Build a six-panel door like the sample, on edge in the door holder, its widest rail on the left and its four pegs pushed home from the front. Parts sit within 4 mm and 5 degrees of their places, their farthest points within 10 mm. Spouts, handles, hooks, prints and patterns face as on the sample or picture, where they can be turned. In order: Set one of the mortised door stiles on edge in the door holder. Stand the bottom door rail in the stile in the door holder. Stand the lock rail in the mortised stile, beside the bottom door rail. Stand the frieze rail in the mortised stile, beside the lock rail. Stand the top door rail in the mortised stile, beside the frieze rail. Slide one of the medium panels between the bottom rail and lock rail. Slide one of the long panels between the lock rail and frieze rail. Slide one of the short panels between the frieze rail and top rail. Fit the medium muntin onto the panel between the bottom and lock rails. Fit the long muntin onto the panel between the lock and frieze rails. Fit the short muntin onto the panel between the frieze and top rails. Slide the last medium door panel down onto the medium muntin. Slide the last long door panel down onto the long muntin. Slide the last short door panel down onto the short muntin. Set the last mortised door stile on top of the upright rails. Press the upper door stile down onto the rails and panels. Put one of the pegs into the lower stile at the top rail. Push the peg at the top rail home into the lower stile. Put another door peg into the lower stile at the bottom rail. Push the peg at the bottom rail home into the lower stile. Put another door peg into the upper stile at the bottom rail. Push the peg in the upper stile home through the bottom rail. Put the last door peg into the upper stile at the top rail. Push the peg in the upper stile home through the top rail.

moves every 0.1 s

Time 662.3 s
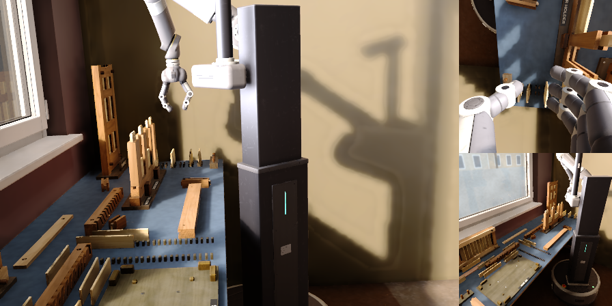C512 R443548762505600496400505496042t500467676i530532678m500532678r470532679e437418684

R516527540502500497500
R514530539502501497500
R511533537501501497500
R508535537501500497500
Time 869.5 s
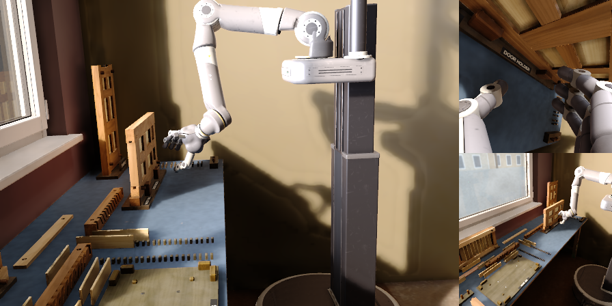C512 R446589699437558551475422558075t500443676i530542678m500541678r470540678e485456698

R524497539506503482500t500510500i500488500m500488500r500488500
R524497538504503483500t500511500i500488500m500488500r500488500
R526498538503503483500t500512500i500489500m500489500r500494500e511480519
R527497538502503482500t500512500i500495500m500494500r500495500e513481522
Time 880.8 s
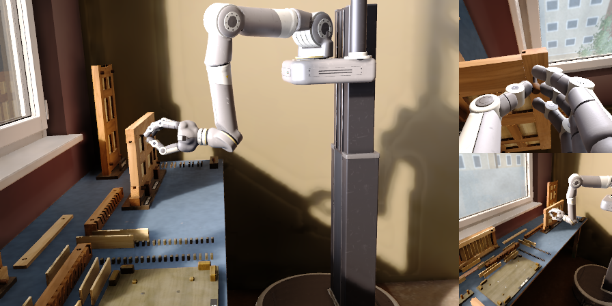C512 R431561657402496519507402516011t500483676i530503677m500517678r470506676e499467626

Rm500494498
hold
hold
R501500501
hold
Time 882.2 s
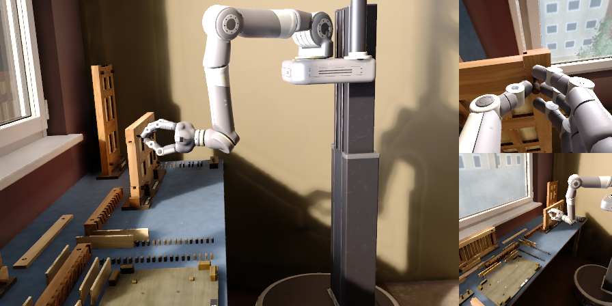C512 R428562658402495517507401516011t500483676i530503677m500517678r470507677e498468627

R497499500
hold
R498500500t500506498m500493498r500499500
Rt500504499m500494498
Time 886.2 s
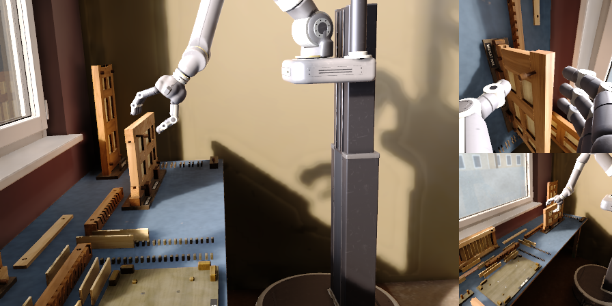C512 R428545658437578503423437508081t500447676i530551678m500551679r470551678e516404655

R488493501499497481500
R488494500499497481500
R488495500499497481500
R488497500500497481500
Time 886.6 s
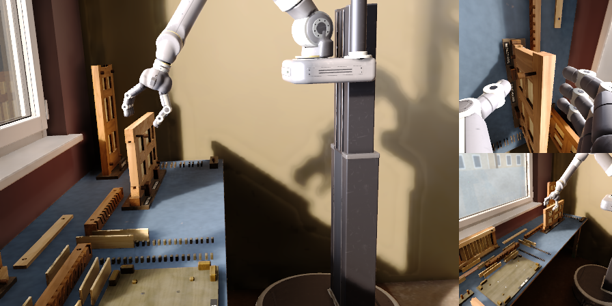C512 R423543658462592501408462503081t500447676i530551678m500551679r470551678e515404659

R488499501500498481500
R488501500499498481500
R489502500499497483500
R491503500499498485500
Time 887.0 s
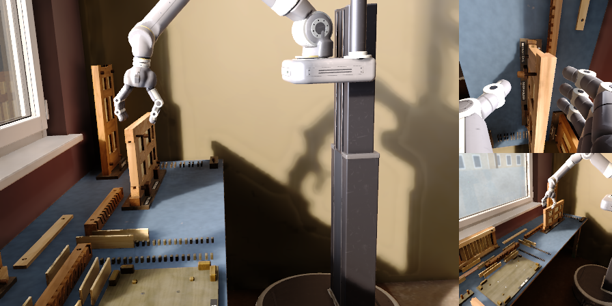C512 R418543658488599500401488498081t500447676i530551678m500551679r470551678e506413661

R494503500500499489500
R497502500500499493500
hold
R500500500499500499500
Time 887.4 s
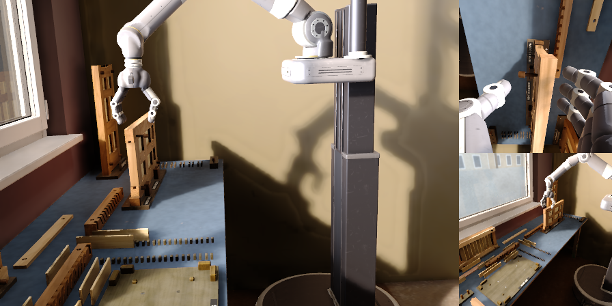C512 R417544658497600500400497497081t500447676i530551678m500551679r470551678e501419661

R500499500
R500500500500500500500
hold
hold
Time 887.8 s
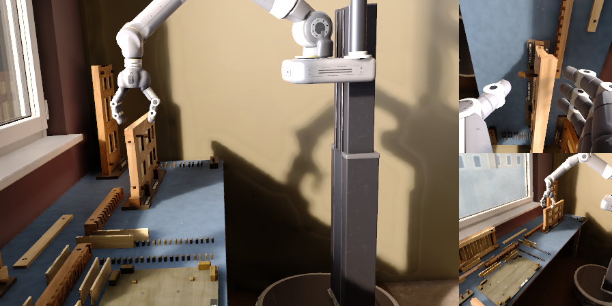C512 R417544658498600500400498497081t500447676i530551678m500551679r470551678e501420661

R500505500
R500512500
R500518500
R500520500
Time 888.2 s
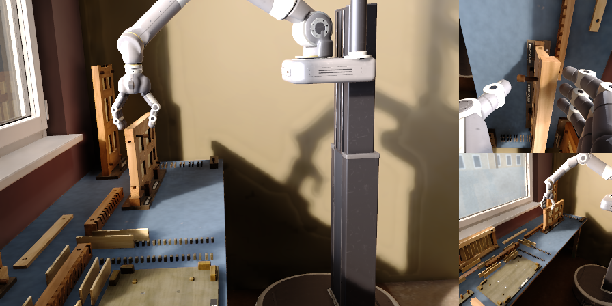C512 R417550658498600500400498497081t500447676i530551678m500551679r470551678e499422661

R500521500
R500520500
R501517500
R501512499
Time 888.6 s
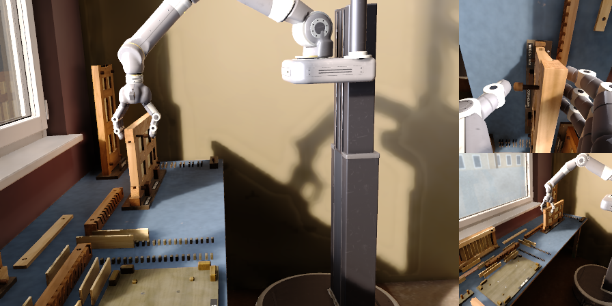C512 R417558658498600500400498497081t500447676i530551678m500551679r470551678e496427661

R501506499
R500502500
hold
hold
R499499500t500504500i500496500m500496500r500496500
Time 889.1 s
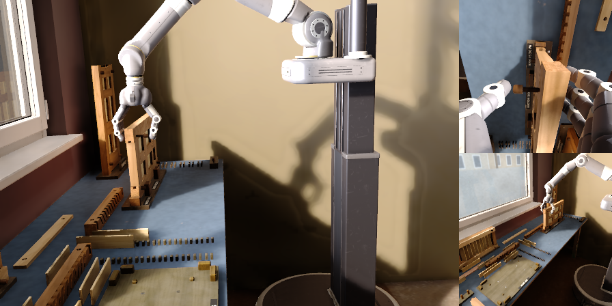C512 R417560658498600500400498497081t500447676i530551678m500551679r470551678e496428661

R498499500t500511500i500488500m500488500r500488500
R498500500t500511500i500488500r500488500
R498500500t500512500i500488500m500488500r500488500
R498500500t500503499i500499500m500499499r500500499
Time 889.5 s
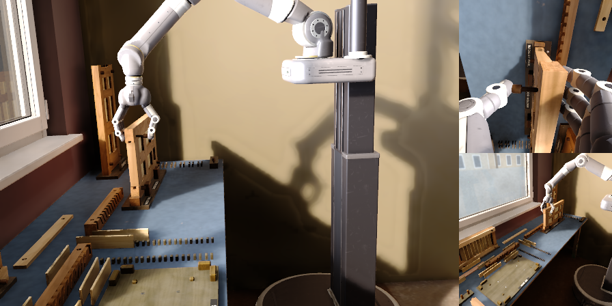C512 R417559658497600500400497497068t500451677i530543678m500542679r470542678e495428661

R498500500t500511498i500497499m500497499r500498499
R498500500t500520496i500493499m500493498r500494499
R497500500t500526494i500488498m500488498r500489498
Rr500488498
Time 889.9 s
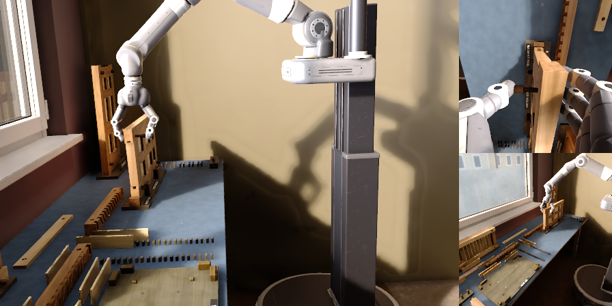C512 R416560658498600500400498497063t500456676i530542678m500542678r470542678e495429661

R498499500t500525494i500485497m500485497r500485497
R498499500i500484497m500484497r500485497
R497499500t500522495i500484498m500484498r500485498
R498498500501500500500t500521495i500486498m500486498r500486498
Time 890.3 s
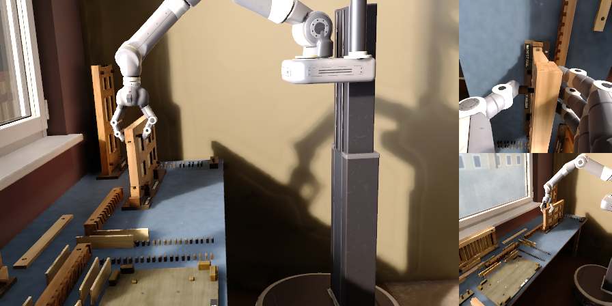C512 R415560658498600500400498498048t500463675i530535677m500535677r470535677e494430661

Rt500522494i500486497m500486497r500487498
R501498500500500500500t500522494i500487497m500487497r500487497
Ri500487497m500487497r500487497
R500498501t500521494i500487497m500487497r500487497
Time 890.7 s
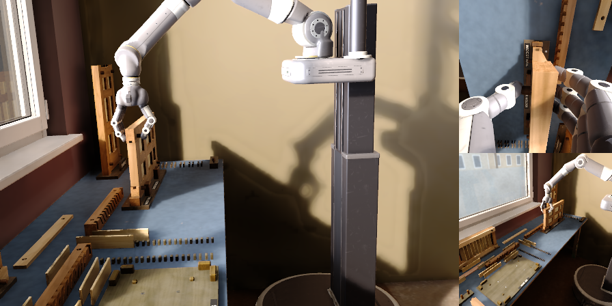C512 R415560658498600500400498498040t500468675i530531677m500531677r470531677e494430661

Rm500487498
hold
Rm500488497
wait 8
R501497500
hold
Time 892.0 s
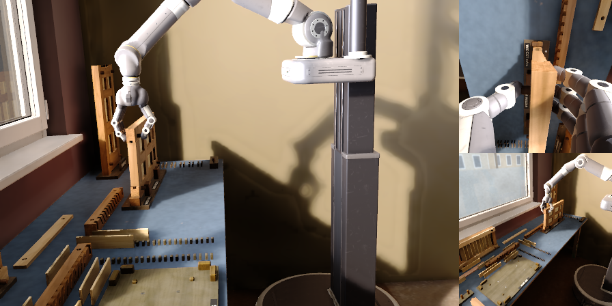C512 R415560658498600500400498498039t500467675i530530677m500529678r470530677e494430661

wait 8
Rt500511497i500494499m500494499r500494499
Rt500501500i500499500m500499500r500499500
Rt500499500i500501500m500501500r500501500
Rt500497500i500503500m500503500r500503500
Rt500497500i500504500m500504500r500504500
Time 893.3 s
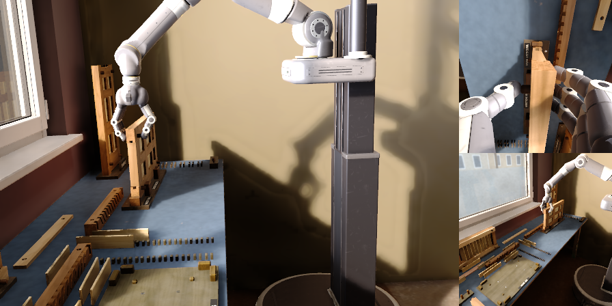C512 R414559658498600500400498498044t500464675i530532677m500532678r470532678e495430661

Rt500494500i500506500m500507500r500506500
Ri500505500r500506500
Ri500504500m500505500
hold
hold
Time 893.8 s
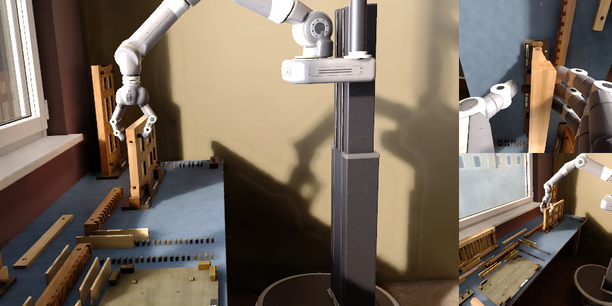C512 R415559658498600500400498498057t500459675i530538678m500539678r470539678e495430661

R500500500
hold
R500496500
R500488500i500501501
R500479500
R501472500
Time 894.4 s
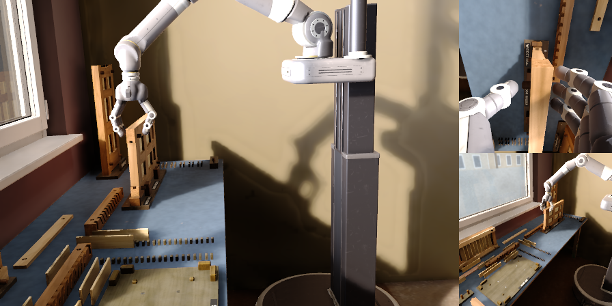C512 R415554658498600500400498498057t500459675i530539678m500539678r470539678e496427661

R500472500
R500478501
R500487501
hold
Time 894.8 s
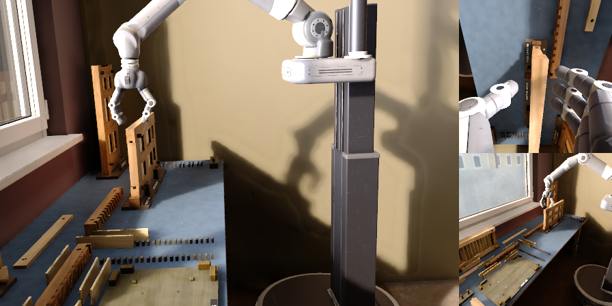C512 R415544658498600500400498498057t500459675i530539678m500539678r470539678e499422661

R500499500
hold
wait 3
R500501500
hold
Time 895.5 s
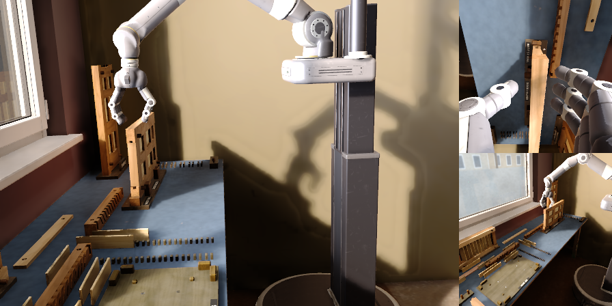C512 R415544658498600500400498498057t500459675i530539678m500539678r470539678e499422661

R500501500
hold
hold
R504498507500502500500t500504501i500495500m500496500r500496501
R508495516500505499500t500511501i500487500m500488500r500489501
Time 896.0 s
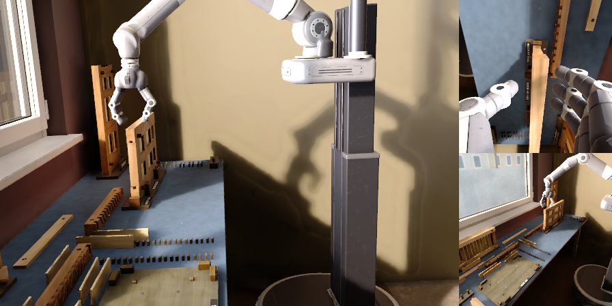C512 R415544659498600500400498499056t500459676i530539678m500539678r470538678e500421662

R513493527500509499500t500512500m500488500r500488500
R518492534501512498500t500512500i500488500m500488500r500488500
R521492540501514498500t500504499i500497499m500498499r500497499
R523494544501516498500t500511496i500494498m500494498r500494498
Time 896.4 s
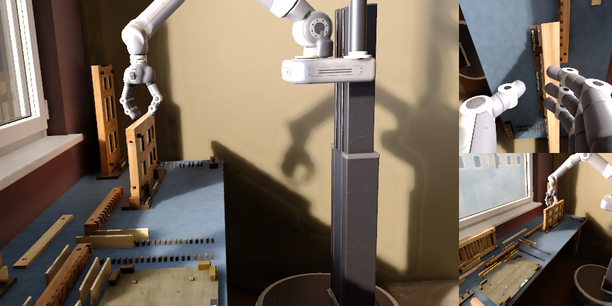C512 R422541673500600501401500516031t500471676i530525678m500526678r470526678e503415666

R524498545501516498500t500503499i500498499m500498499r500498499
R524501545501516497500t500510497i500494499m500494499r500494499
R523505545501515497500t500515495i500491498m500491498r500491498
R523507545502515498500t500499501i500500501m500501501r500501501e501499510
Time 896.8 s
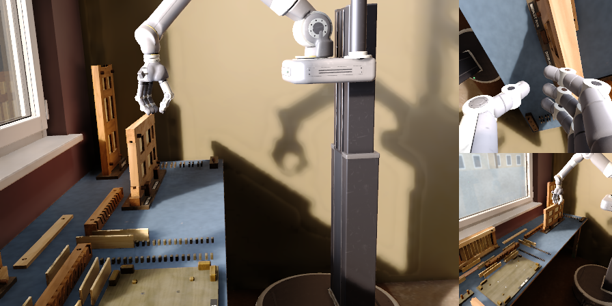C512 R432541694504600502408503540017t500481673i530520677m500520676r470520677e505411673

R523510544502515498500t500504500i500497500m500498500r500498500e499502510
R523513543502515498500t500491504i500505502m500504502r500505502e496504513
R523516543502515498500e494506514
R522517544502515498500r500503501e494508515
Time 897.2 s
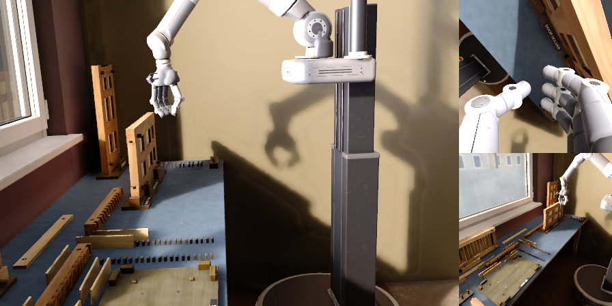C512 R442547714507600504421503561020t500478675i530521678m500521678r470522678e503413679

R522518542502515498500
R522519542502514499500m500501500
R521520541502514499500
R521522540502514499500
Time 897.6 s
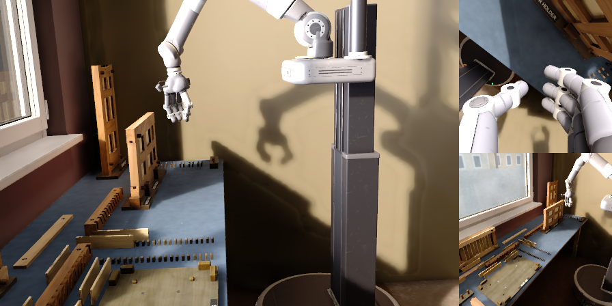C512 R451556733511599504437504577024t500476676i530522678m500523678r470523678e500418687

R521524540503514499500
R521525539503513499500
R520526539503513499500
R520527538503513499500
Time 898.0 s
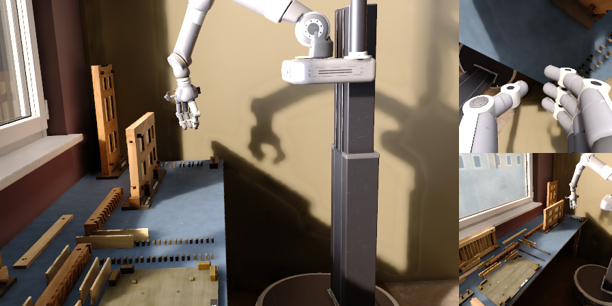C512 R460567751514599506455501589024t500475676i530522678m500523678r470523678e495427696

R520529537503513499500
R519531536502512499500
R518533535502512499500
R518534534503512500500
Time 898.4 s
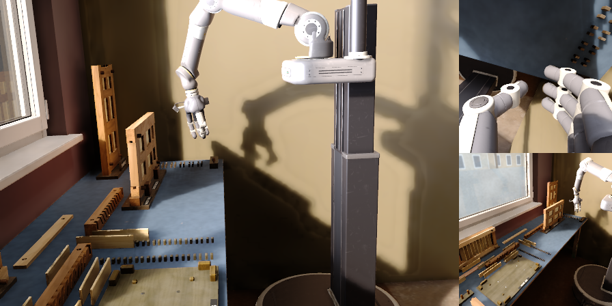C512 R468581768517598506473499596024t500475676i530522678m500523678r470523678e492440707

R517535532503511500500
R516534531503510499500
R515533529503509500500
R513530525503508500500
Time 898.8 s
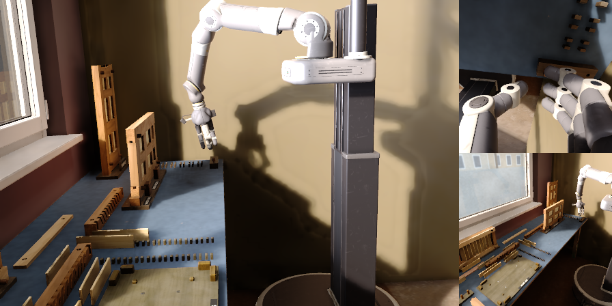C512 R475596782519598506489496599024t500475676i530522678m500523678r470523678e491456718

R510521518502506500500
R506513511502504500500
R502506506
R501502501
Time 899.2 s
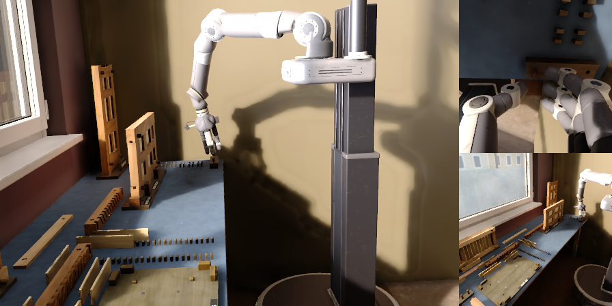C512 R478603788520598507496494600024t500475676i530522678m500523678r470523678e491464721

hold
hold
hold
hold
R499500500
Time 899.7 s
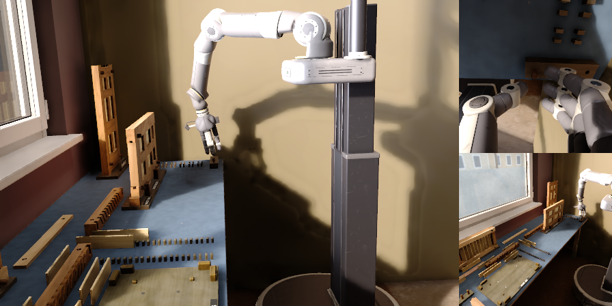C512 R478603788520598508496493600024t500475676i530522678m500523678r470523678e491464721

hold
hold
hold
R500506500500501501500t500501500i500499500m500499500r500499500
R500513500t500504499i500497499m500498499r500498499
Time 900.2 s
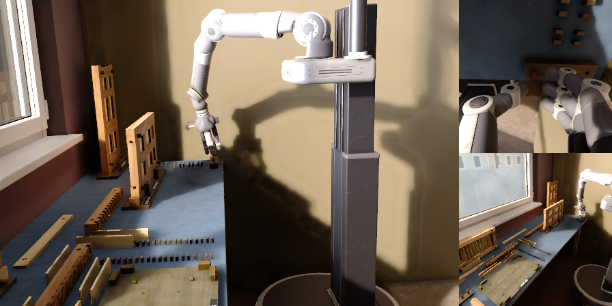C512 R478604788520598507496493600024t500476676i530522678m500523678r470523678e491465722

R500516500499501501500t500501500i500499500m500499500r500499500
R500516500
R500514500t500499501
R500512499
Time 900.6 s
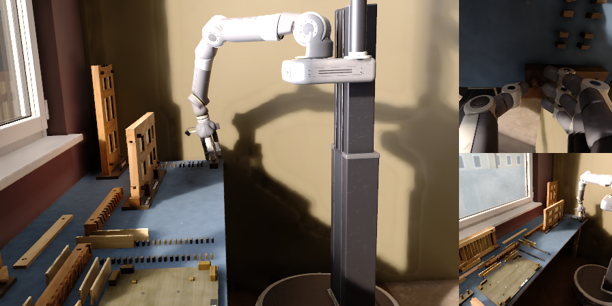C512 R478611789519598506497494600022t500477676i530521678m500522678r470522678e492470724

hold
R500501500
hold
R500500500
Rt500505500i500496500m500496500r500496500
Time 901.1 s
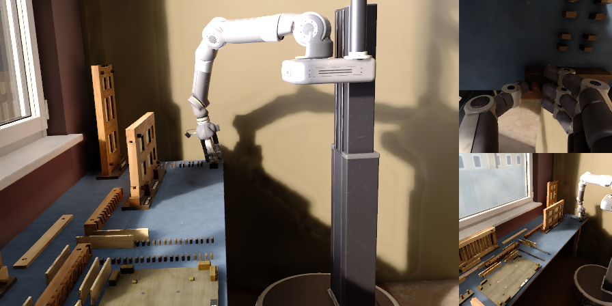C512 R478613788519598506497494600023t500476676i530521678m500522678r470522678e492472724

Rt500506500i500495500r500495500
Rt500506500i500495500m500495500
Rt500506500i500495500m500495500r500495500
Rt500506500i500495500m500495500r500495500
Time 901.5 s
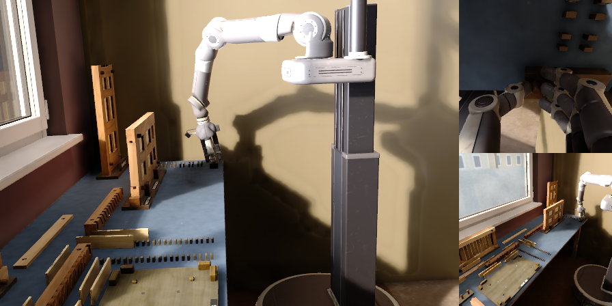C512 R478613788519598506497494600013t500482676i530516678m500518678r470517678e492472724

Rt500501500i500495500m500501500r500495500
Ri500495500r500495500
Ri500495500m500500499r500495500
Rt500500499i500495500r500495500
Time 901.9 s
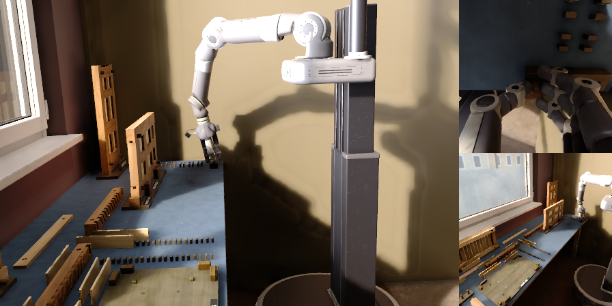C512 R478613788519598506497494600013t500483677i530510678m500519678r470511678e492472724

Rt500502499i500499500r500500499
Rt500507498i500499499m500497499r500499499
Rt500511496i500497498m500495498r500498498
Rt500513495i500495498m500493498r500496499
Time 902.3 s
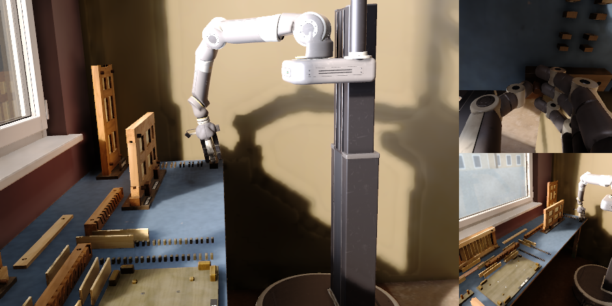C512 R478613788519598506497494600011t500485676i530508677m500519678r470509677e492471724

Ri500496498
Rt500509496m500490497r500497499
hold
hold
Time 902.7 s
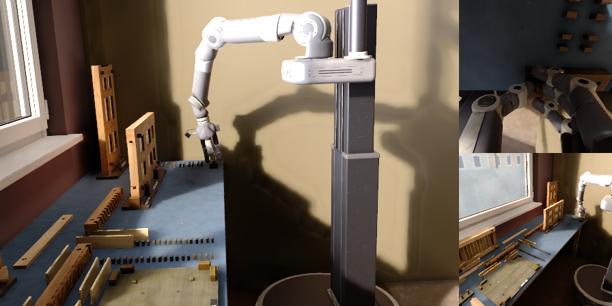C512 R478613788519598506497494600010t500487675i530504676m500520678r470505676e492471724

R500492501
R500482499
R500472492498500501500
R500468482494501502500
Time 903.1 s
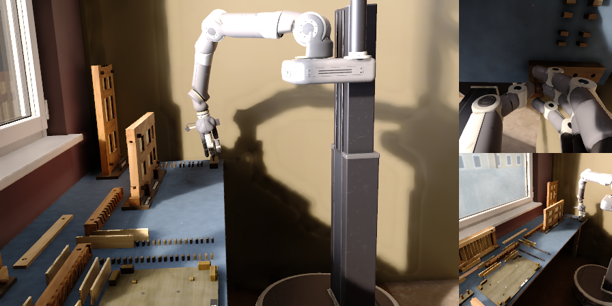C512 R478604786518598504497496600010t500487675i530504676m500520679r470505676e492464723

R498475469489502504500
R497487458485502506500
R494493456484501508500e513479514
R490493457484501510500e515482517
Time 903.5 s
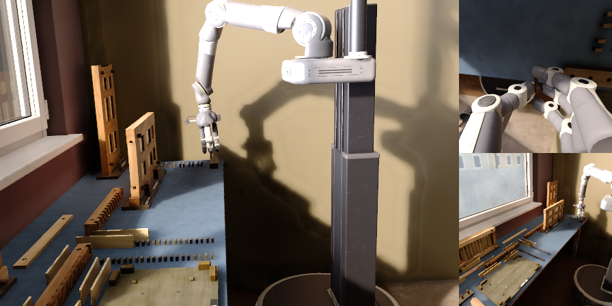C512 R476598768508598483499517599010t500487675i530504676m500520679r470505676e496451726

R487492459484502512500e518484520
R485492462485502513500e520487522
R482491465487502514500
R480489469489502515500t500507497m500488496
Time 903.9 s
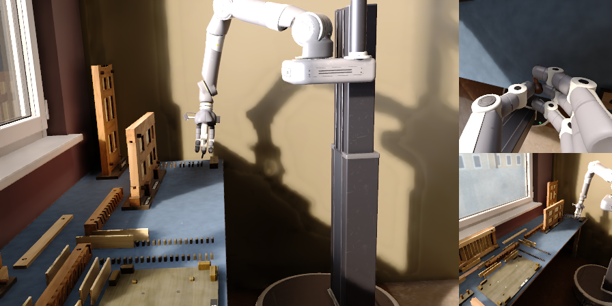C512 R469594750488592463496536593010t500487675i530504676m500520679r470505676e504444735

R479488474490502516500
R477487478491503517500
R476486483493503518500
R476486486495503518500
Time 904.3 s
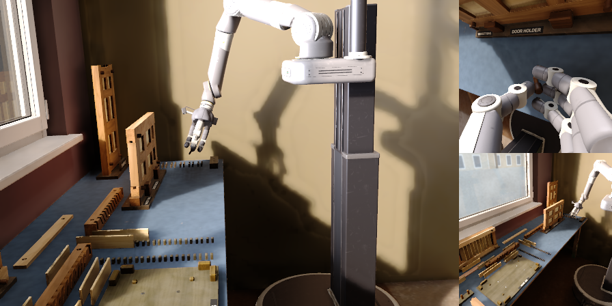C512 R458587741465582454489545589010t500487675i530504676m500520679r470505676e514441746

R477485490496504518500
R478484494498505519500
R479484499500505519500
R479484502501506518500
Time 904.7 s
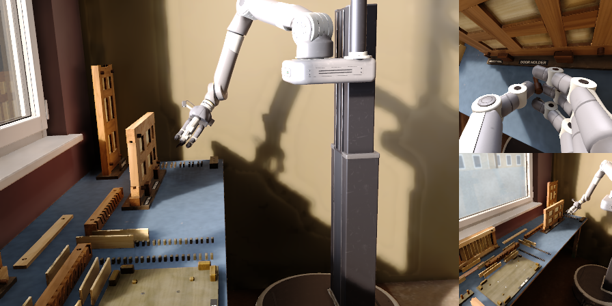C512 R448580738442568455482543589010t500487675i530504676m500520679r470505676e527443757

R480484505502506518500
R482484508503507518500
R485484511504508517500
R487484514506508516500
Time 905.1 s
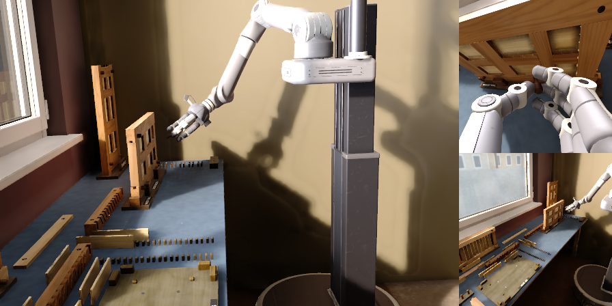C512 R440573742422552466482533592010t500487675i530504676m500520679r470505676e543451768

R488485516507508516500
R490486517507509515500
R493487519508509514500
R495488521510509514500
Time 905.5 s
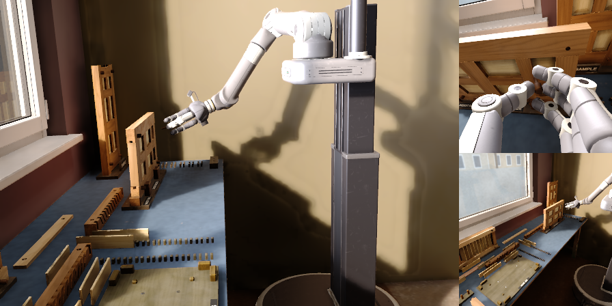C512 R435566750409536482488519597010t500487675i530504676m500520679r470505676e556461774

R498489521510510513500
R500491522510511511500
R496492521510510509500
R491494518509508508500
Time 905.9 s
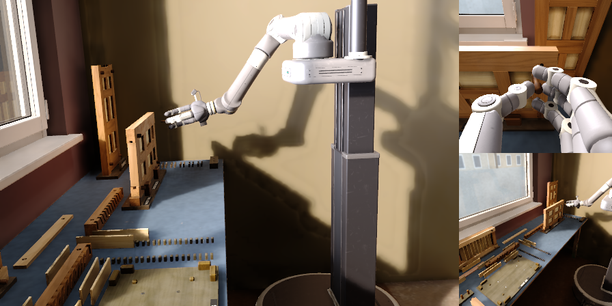C512 R433561760403522500501503600010t500487675i530504676m500520679r470505676e560468776

R486497511505505505500t500506498m500487495
R485499504502502502500
R491499501
hold
